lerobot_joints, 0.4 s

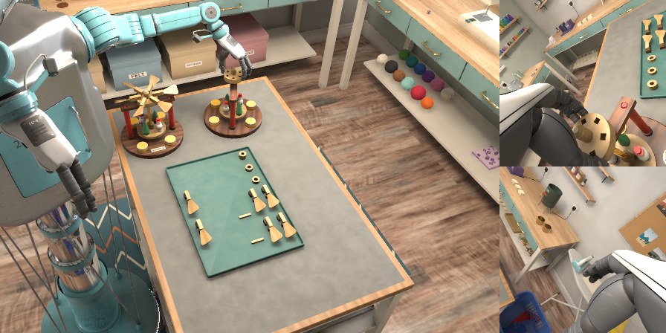R joints 112 29 -68 102 78 -109 73, 439 -115 615, 0 0 -100, 100 -8 0, 96, tips 15 -12 123, 21 106 124, 4 106 125. L joints -48 37 75 73 86 -68 -53, 63 722 212, 1 -2 -100, -96 -30 -1, 64, tips 15 -7 125, 24 -85 126, 6 -86 125. Torso joints 558. Base. Camera 966 -324 1208, -42 54 -73, 76 65 4
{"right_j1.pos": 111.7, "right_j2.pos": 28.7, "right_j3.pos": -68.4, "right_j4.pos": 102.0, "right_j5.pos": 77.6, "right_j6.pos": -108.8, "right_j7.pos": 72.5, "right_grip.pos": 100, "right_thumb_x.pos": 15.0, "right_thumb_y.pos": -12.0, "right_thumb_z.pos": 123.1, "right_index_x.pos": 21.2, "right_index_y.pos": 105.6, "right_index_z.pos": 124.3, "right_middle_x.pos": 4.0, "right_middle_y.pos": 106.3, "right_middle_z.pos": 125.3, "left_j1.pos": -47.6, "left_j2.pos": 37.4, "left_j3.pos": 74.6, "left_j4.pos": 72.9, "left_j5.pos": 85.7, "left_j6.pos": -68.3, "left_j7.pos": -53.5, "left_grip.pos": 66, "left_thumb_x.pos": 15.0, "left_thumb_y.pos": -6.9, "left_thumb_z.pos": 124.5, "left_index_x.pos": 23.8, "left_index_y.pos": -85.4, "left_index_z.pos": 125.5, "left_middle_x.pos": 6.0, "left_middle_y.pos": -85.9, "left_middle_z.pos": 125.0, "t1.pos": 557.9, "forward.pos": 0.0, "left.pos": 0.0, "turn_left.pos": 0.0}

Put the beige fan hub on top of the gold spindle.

{"right_j1.pos": 111.7, "right_j2.pos": 28.7, "right_j3.pos": -68.4, "right_j4.pos": 102.0, "right_j5.pos": 77.6, "right_j6.pos": -108.8, "right_j7.pos": 72.5, "right_grip.pos": 100, "right_thumb_x.pos": 15.0, "right_thumb_y.pos": -12.0, "right_thumb_z.pos": 123.1, "right_index_x.pos": 21.2, "right_index_y.pos": 105.6, "right_index_z.pos": 124.3, "right_middle_x.pos": 4.0, "right_middle_y.pos": 106.3, "right_middle_z.pos": 125.3, "left_j1.pos": -46.0, "left_j2.pos": 37.2, "left_j3.pos": 73.0, "left_j4.pos": 71.0, "left_j5.pos": 85.4, "left_j6.pos": -67.3, "left_j7.pos": -55.3, "left_grip.pos": 51, "left_thumb_x.pos": 16.0, "left_thumb_y.pos": -19.9, "left_thumb_z.pos": 123.6, "left_index_x.pos": 23.0, "left_index_y.pos": -78.4, "left_index_z.pos": 125.4, "left_middle_x.pos": 6.1, "left_middle_y.pos": -79.9, "left_middle_z.pos": 124.3, "t1.pos": 557.9, "forward.pos": 0.1, "left.pos": -0.2, "turn_left.pos": 0.0}
